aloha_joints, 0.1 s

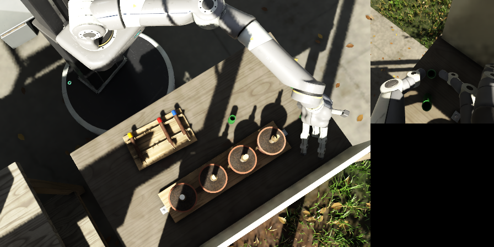R joints -45 83 -83 54 -67 -72 -98, 889 261 55, 48 13 -87, 27 -96 0, 32, tips 0 -29 176, 30 122 160, 0 26 178, -30 125 157. Torso joints 676. Base. Camera 673 -256 1443, -12 15 -98, 78 62 -1
[-0.781, 1.454, -1.442, 0.939, -1.163, -1.252, -1.704, 0.21, 0.000, -0.029, 0.176, 0.030, 0.122, 0.160, 0.000, 0.026, 0.178, -0.030, 0.125, 0.157, 0.676, 0.000, 0.000, 0.000]

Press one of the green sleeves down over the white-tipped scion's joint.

[-0.782, 1.469, -1.436, 0.942, -1.157, -1.235, -1.714, 0.16, 0.000, -0.025, 0.176, 0.030, 0.125, 0.157, 0.000, 0.022, 0.178, -0.030, 0.125, 0.157, 0.676, 0.000, 0.000, 0.000]
